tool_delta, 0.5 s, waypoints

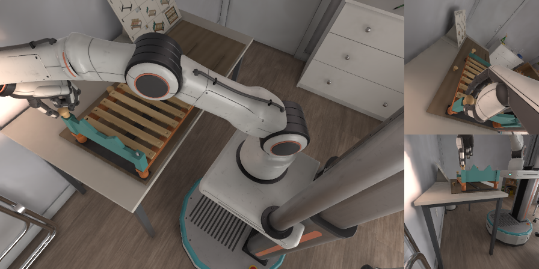R -407 627 477, -1 100 0, 63 1 78, 26, tips 20 41 177, 34 88 178, 9 90 178, -13 58 84, -31 58 75. Base. Camera 1617, 7 84 54, 100 -8 0

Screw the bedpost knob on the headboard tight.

R499500499500500426509t501497499i500505500m500504500r500499506l500500504 B500500500
